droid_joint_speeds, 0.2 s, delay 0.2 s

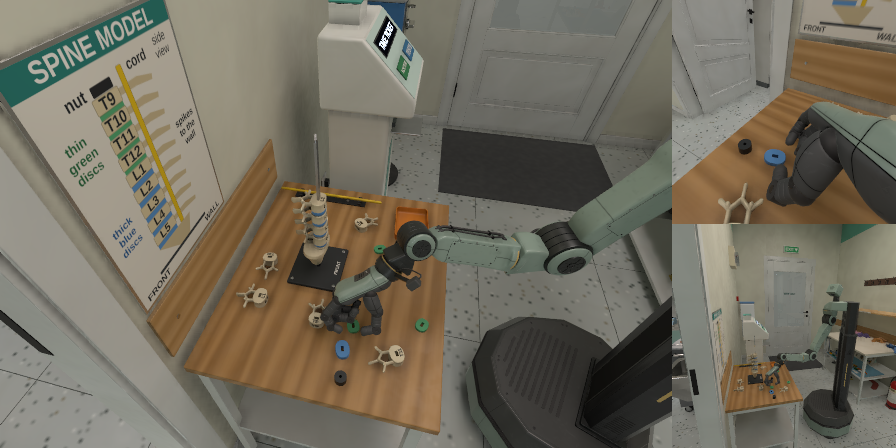R joints -39 26 78 20 -62 14, 554 524 46, -23 42 -88, 85 52 3, 23, tips 22 27 129, 22 86 130, 8 52 89, -13 48 79. Torso joints 538. Base. Camera 328 884 825, 42 -57 -71, -81 -59 -1

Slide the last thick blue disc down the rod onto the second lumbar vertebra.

[-0.09, 0.11, -0.31, -0.08, 0.21, 0.06, 0.80, 0.000, 0.000, 0.000, 0.000, 0.000, 0.000, 0.000, 0.000, 0.000, 0.000, 0.000, 0.000, 0.000, 0.000, 0.000, 0.00]
